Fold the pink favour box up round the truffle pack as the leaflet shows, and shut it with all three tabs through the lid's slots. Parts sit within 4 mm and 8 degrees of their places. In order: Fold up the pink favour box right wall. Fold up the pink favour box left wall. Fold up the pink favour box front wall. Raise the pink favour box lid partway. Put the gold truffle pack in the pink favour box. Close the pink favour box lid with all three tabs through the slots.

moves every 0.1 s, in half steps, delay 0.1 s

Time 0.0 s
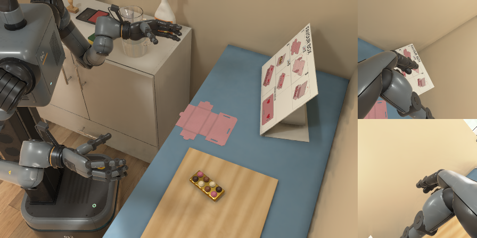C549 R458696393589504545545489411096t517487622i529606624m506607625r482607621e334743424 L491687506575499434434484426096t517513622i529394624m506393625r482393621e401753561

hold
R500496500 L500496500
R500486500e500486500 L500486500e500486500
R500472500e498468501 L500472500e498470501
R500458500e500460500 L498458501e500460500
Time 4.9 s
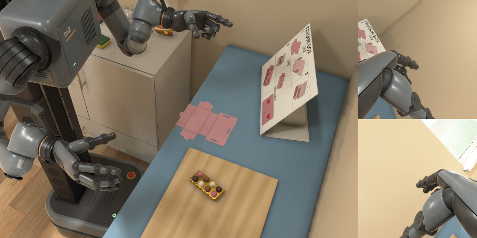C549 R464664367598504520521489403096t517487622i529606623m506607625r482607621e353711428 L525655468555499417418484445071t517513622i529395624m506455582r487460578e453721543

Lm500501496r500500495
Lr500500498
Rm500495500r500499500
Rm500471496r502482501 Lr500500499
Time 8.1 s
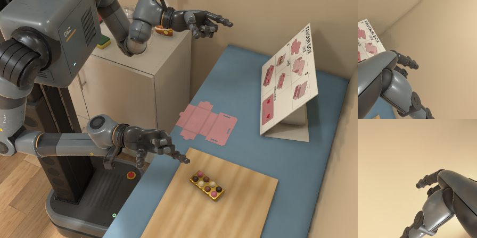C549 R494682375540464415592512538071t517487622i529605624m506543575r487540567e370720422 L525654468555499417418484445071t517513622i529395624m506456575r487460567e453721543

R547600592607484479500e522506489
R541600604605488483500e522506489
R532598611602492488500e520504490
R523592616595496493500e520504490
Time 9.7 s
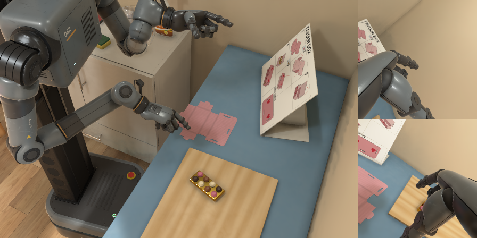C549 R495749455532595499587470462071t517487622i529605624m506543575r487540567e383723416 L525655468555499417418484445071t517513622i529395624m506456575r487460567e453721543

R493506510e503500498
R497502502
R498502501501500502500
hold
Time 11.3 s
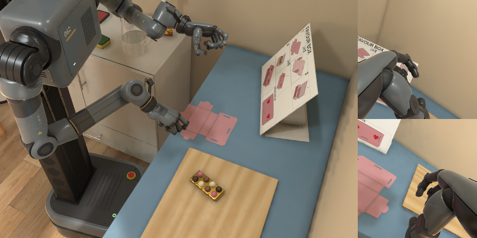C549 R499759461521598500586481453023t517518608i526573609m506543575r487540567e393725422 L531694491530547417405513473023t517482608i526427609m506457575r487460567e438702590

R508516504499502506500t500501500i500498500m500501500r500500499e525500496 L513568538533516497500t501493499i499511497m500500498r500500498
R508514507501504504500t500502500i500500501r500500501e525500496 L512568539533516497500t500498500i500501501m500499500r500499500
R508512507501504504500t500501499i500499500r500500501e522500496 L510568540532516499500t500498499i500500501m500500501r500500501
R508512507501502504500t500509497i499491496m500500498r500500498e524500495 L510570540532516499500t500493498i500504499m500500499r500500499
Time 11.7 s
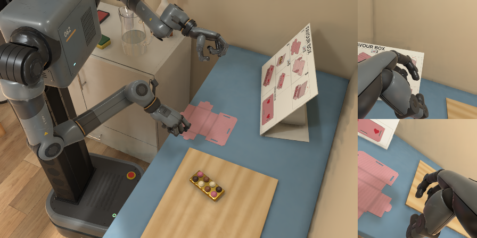C549 R500762462518598499586484451019t517521608i526570609m506544575r487540567e397725421 L533708499523564427403519487016t518477608i526433608m506456574r487459566e439692597

R508514504501502504500t500501500i500500499m500499500r500500499e524498495 L512568539530516497500t500499500i500498500m500500501r500501500
R508514504499504506500i500503501e523498497 L513568538530516497500
R509512506t500498501m500500501r500500501e524498499 L512570539533516497500m500500501r500500501
R508514507501502504500e523498497 L512570539533514497500t500502500
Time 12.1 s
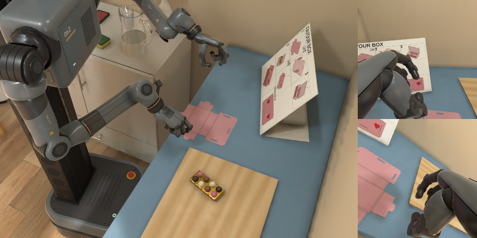C549 R502765463514599499585487449016t517523608i526569608m506543575r487540566e402725421 L535724508516580442403523504016t518476607i526431609m506456575r487460566e442682602

R506514505501504504500e522498499 L511570537532514499500
R506514505501504504500e518498504 L509570536532516499500
R509512506500502503500e516500511 L509574536532516499500
R509514506499502506500 L505578529530516503500
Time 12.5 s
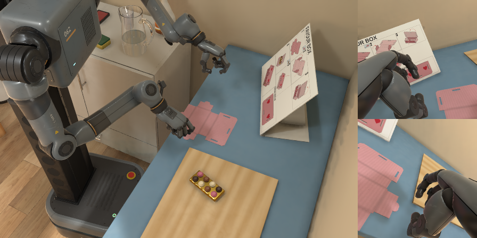C549 R503768465511599499584490447017t517523608i526569609m506544575r487540566e407725421 L537740517512592461405521521017t518477607i526430609m506456575r487460567e448676603

R508514504499504506500 L498582517526516505500
R509512506 L490580500520512507500
R509514506500502503500 L482574483513508510500
R506514505501502504500 L476562468504502515500
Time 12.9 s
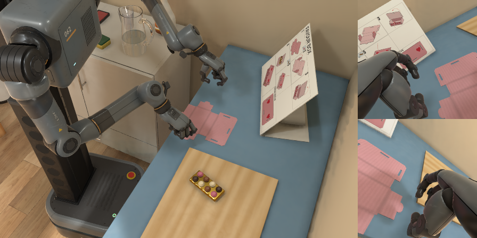C549 R505771466508600498583492445017t517523608i526569609m506544575r487540566e410725424 L536758520504597477407512534017t517477607i526430609m506456575r487460567e454678600

R506512505501504504500 L473550458496498515500
R508514504501504504500 L471542452494498515500
R509512506501502504500 L470540450492498516500
R508512507498502504500 L468538449491496517500
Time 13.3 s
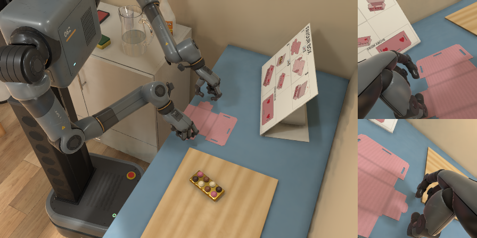C549 R507775467504600499582496443017t517523608i526569609m506544575r487540566e413724427 L529771509491596474406501534017t517477607i526430609m506456575r487460567e458688593

R506514505498504504500 L471536452489496516500e509528476
L484522472494498509500
hold
R500500500
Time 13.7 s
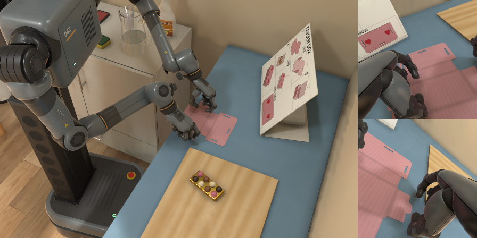C549 R508777468502600498581497442017t517523608i526569609m506544575r487540566e415724429 L525776502485594469405495532017t518477607i526430609m506456575r487460567e459692590

L498498501
R500502500 L498504501
R502516496 L497524502500498500500
R502530493500502500500 L497542502
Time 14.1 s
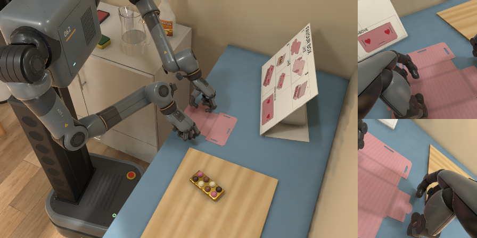C549 R508778468502600498581497442017t517523608i526569609m506544575r487540566e415724429 L524778503485594469405495532017t518477607i526430609m506456575r487460567e458693589

R502530493 L497544502
R500522497 L498534501
R500512500 L498518501
Lt499500501
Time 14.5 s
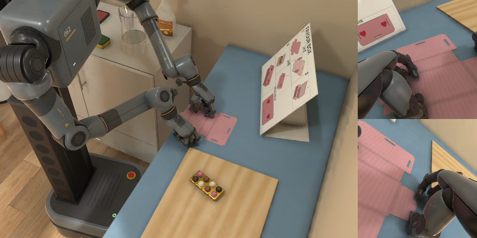C549 R508783467502600498581497441016t517524607i526569609m506544575r487540566e415724429 L524784503485594469405495532017t518477606i526430608m506456575r487460567e457697587

Li500500501
hold
Rt500502500i500498500 Lt499501502
R502502503t500504500i499495500
R505502506 Li500500501
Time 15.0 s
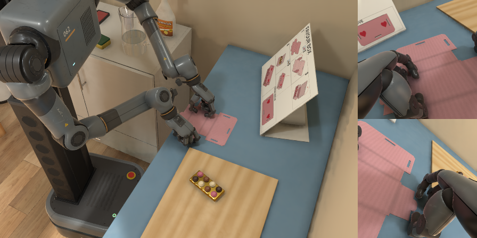C549 R508783467502600498581497441014t517525607i526567609m506544575r487540566e415724430 L524784503485594469405495531017t518477607i526431608m506456575r487460567e457697587

Ri499495500 Lt498501502
Rt501502501i500495500 Li500500501
R503502500
Rt500502501i499495500 Lt498501502
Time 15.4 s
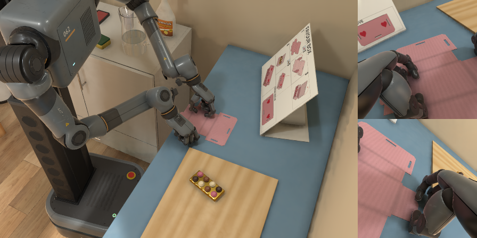C549 R509783468502600498581497441008t517528607i525562609m506544575r487540566e416723430 L524784503485594469405495531017t518477607i526431609m506456575r487460567e457697587

Rt500503500i500495500 Li500499501
Rt500498500i500497500
Rt500501499i500497498 L498512501i500499502
Rt501503498i500496497m500500497r500500497 Lt498501503
R501502502
R501494502t501504499i500495498m500500497r500500497 L497510502t498501502i500498501
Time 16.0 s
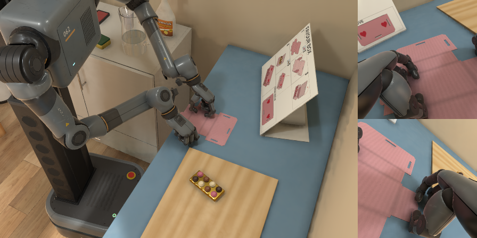C549 R509783468503600498580497441008t517528607i525561609m506544573r487540565e416723430 L524783503485594469405496531017t518477608i526431609m506456575r487460567e457697587

R501486502m500500497r500500497 L494508502
R502482503m500500497r500500497
R504480505t501503499i500496498m500500497r500500497 Lt498503502
R506480508t501502499m500500497r500501498
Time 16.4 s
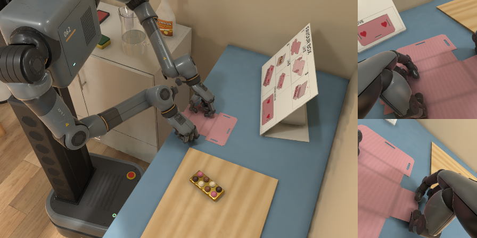C549 R509780468502600498581497441007t517529608i525561610m506544569r487540561e416724430 L524783503485594469405495531016t517476608i526430610m506456575r487460567e457697587

R507482510502500499500t500502499m500500499r500501500
R506484511506500498500 Li500499500
R506488511509500496500i500497498m500500501e498502491 Lt498504501
R507490512515500494500e496502485 Lt498505501
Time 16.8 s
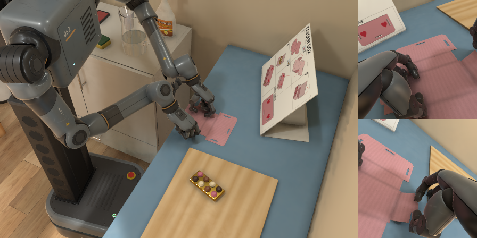C549 R510776470503600500581497441007t517529608i525560609m506544568r487541560e416723431 L524783503485594469405495531016t517475608i526430610m506456575r487460567e457697587

R509490516520500490500e497500480
R509492518522500489500e499498473 L497506502
R510494520524500489500e496500478 Lt498504502
R511498522523500490500 Lt499503501i500501500
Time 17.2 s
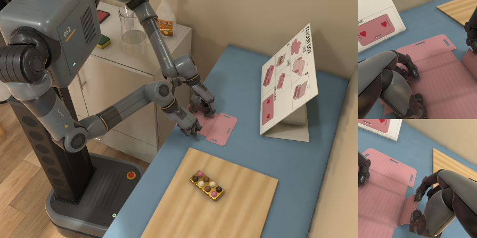C549 R512774474510599513581500441007t516529608i525560609m506544568r487541561e416724426 L523783503485594469405495531017t517477607i526430609m506456575r487460567e457697587

R513502523520500490500 Lt501499500i500503499m500500499r500500499
R513508523522500489500e499500486 Lt501496499i500506498m500500497r500500497
R511514522524500489500e506498475 L498506501t501496499
R509520518520500490500e505498486 Li500502499m500500497r500500497
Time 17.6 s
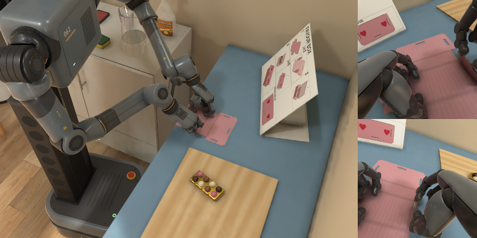C549 R515774480519593532581503441007t517529607i525560609m506544568r487541561e415724423 L523784503485594469405495531014t518475607i526434608m506456573r487460565e457697587

R509526518515500494500e503498500 Lt499503501i500496501m500500502r500500502
R508530514 Lt499504502m500500503r500500503
R506528511502500499500t500502500 Lt499504502
R502522506t500502500i500499500m500500499r500500499 Lt499504502i500498501
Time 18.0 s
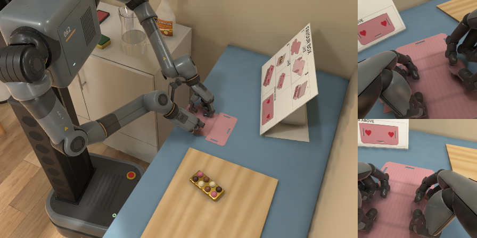C549 R517779484523589540581506442004t517530607i525558608m506544568r487541561e416723423 L523784503485594469405495531015t518475606i526432608m506456574r487460566e457697587

R501514502i500502501m500500506r500499506
Rt500501501i500503501
Rm500500506 Li500499501
Rt500501502 Lt498503502i500499501
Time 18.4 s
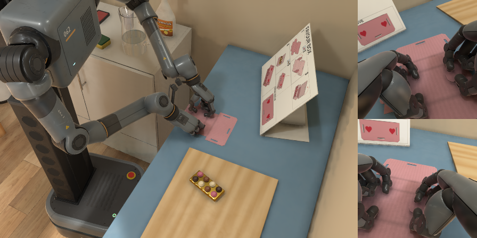C549 R517781484523589540581505442003t518532607i525560609m506544574r487540566e416723425 L523784503485594469405495531017t518477607i526431609m506456575r487460567e457697587

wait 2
Li500499501
Rt499500501
R502504499
R500492497498500501500
R500478493494500502500
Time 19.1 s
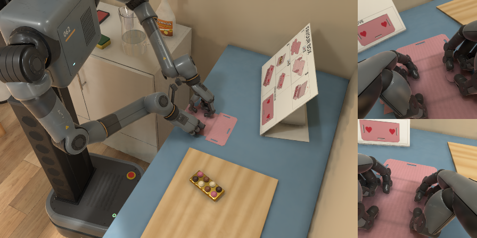C549 R517781484523589540581505441003t517533608i525560609m506544575r487540566e416723425 L523783503485594469405495531017t517477608i526431609m506456575r487460567e457697587

R495468486489500506500 Lt499504502i500498500
R489466478482500509500
R485468471476500511500t501500499
R490474467475500514500 L497502502
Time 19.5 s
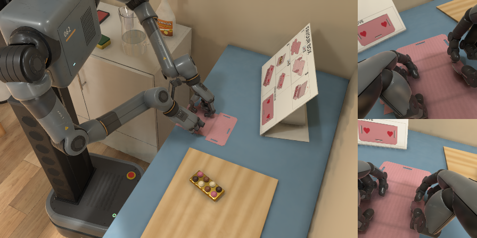C549 R515774480519593531581503441003t517533608i525560609m506544575r487540566e416723423 L524783503485594469405495531018t517477608i526429609m506456575r487460567e457697587

R523478470483496511500e535490493 L498482504
R559482482493494508500 L502460506503500498500i500501500
R572500503 L513458520512498493500t501499499
R564520522503498500500 L518472537520498490500t501497499
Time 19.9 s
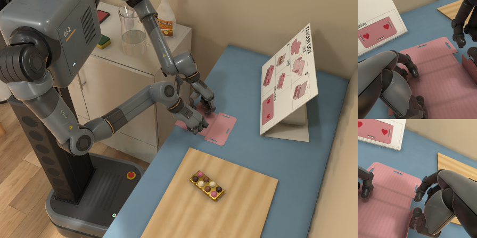C549 R522770475511597522582503443003t518533607i525560609m506544575r487540566e426720425 L524778504486595472405496531021t516480609i526429609m506456575r487460567e457693590

R548538524 L522486546525498486500t501497499i500501500
R532548519 L523496550526498485500t500498499
R514548509 L525500549526498485500
R503540500e513494500 L524500545525496486500e501496502
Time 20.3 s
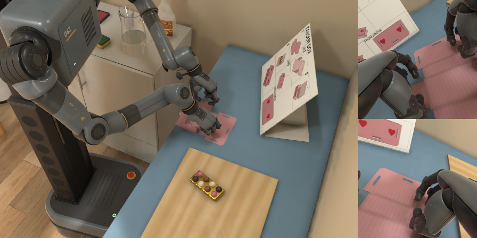C549 R532779480511597523582504443003t518533607i525560609m506544575r487540566e433717432 L529776515497599490404500529018t517477608i526430609m506456575r487460567e456691592

R499522498e511496492 L513500528516498491500
R499508498
Rt499499501
hold
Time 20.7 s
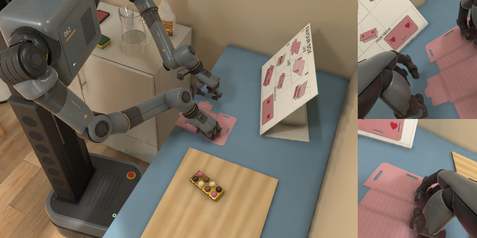C549 R532783480512597523582503443002t518533607i525560608m506544575r487540566e434717431 L532775520503600499404503528017t517477608i526430609m506456575r487460567e456690592

Ri500500501
Rt499498502
L501512502
L502532503
L501542504500502500500
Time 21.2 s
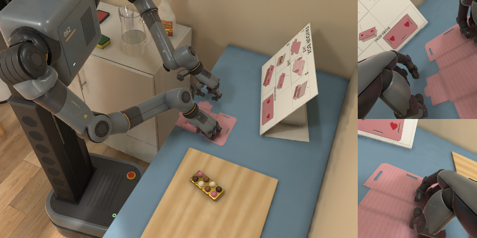C549 R532782480512597523582503443002t518533607i525560609m506544575r487540566e434717431 L532778521503600499404503528017t517477608i526430609m506456575r487460567e456691592

L501536504
L501522502
Rt499497502
hold
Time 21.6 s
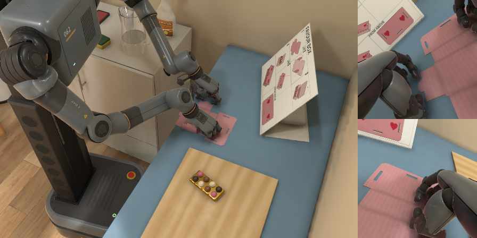C549 R532782480512597523582503443002t518533607i525560609m506544575r487540566e434717431 L532784521502600499404503529018t517478607i526430609m506456575r487460567e455695589

L502504499
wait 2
L499502496t501496501i500505500
Rt499496502 L500502493
Lt501496500i500505500
Li499505500
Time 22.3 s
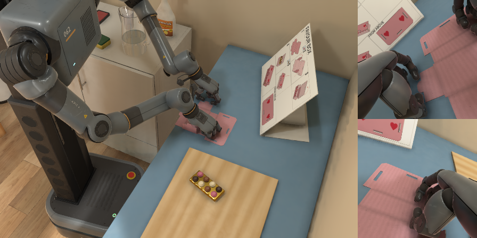C549 R532782480512597523582503443002t518533607i525560609m506544575r487540566e434717431 L532784521502600499404503529013t517475608i526435609m506456575r487460567e455695589

Lt500498500i499505500
Rt498496503 Lt500498500i499505499
Lt500497501i500505500
Lt500499500i500501499
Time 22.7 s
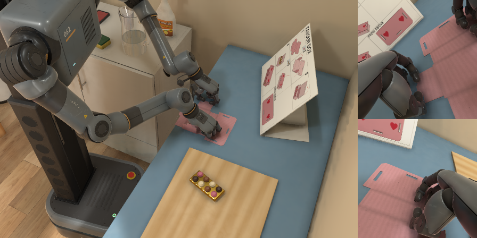C549 R532782480512597523582503444003t517533607i525560609m506544575r487540566e434717431 L532784520503600499404503529008t517473607i525440609m506456575r487460567e455696589

Li500503498m500500499r500500499
Lt501497498i500504497m500500497r500500497
Rt499495503 L500502500
L500494500i500505498m500500497r500500497
L499486498t500497499m500500497r500500497
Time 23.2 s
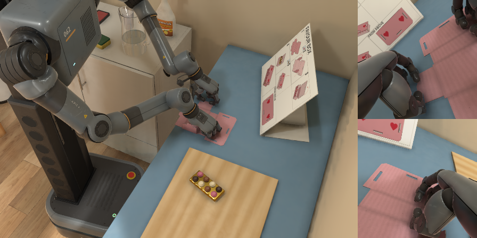C549 R532782480512597523582503444003t517533607i525560609m506544575r487540566e435717431 L532784520502600499404503529008t517472607i525439609m506456572r487460564e455696589

L498480497t500499499i500504498m500500497r500500497
L496480495m500500497r500499498
L497480492t500499500
L497482490i500502500
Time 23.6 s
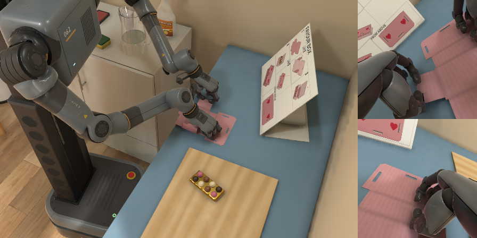C549 R532782480512597523582503444003t517532608i525560609m506544575r487540566e434717430 L531780520503600499404503529005t517471607i525442608m506456569r487460561e455694591

Rt499496502 L497484490495500504500t501499500
L496486488489500506500t501498499m500500501
L495488486483500508500t501497499i500502500
L492490483480500510500e505486506
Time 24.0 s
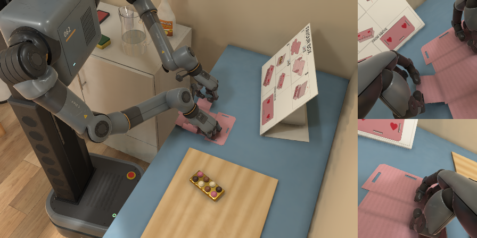C549 R532782480512597523582503444004t517532608i525560609m506544575r487540566e434717430 L530776518501600495404502529004t516471608i525444608m506456568r487459561e456692592

L493492480478500511500r500500501e505486506
L491494479477500513500t503498499i500500501m500500501e504490505
L489500476478498511500m500500502r500500502e501496502
L488506474478498511500
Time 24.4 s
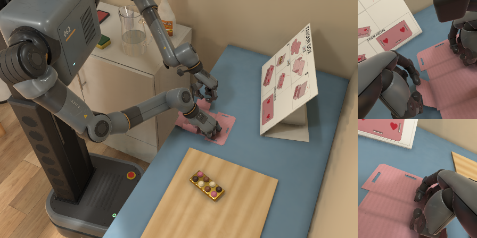C549 R532782480512597523582503444004t517532607i525560609m506544575r487540566e435716431 L528774513492597477404499529003t512470608i525445607m506456569r487459561e456689593

L489512476477500513500t506499500m500500502r500500502
Rt500497503 L492518476477500513500t507498500
L493526478480498510500i500494502m500500502r500501502
L494534482486498508500
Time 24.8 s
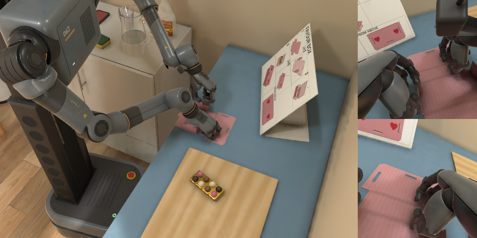C549 R532782480512597523582503443003t517533608i525560609m506544575r487540566e435716431 L525774507484591461405496530002t509469607i525446608m506456572r487459563e457689593

Rt499496502 L499544488
L505546496r500500501
L504534502501496502500
Rt497497502 L502520506m500500501
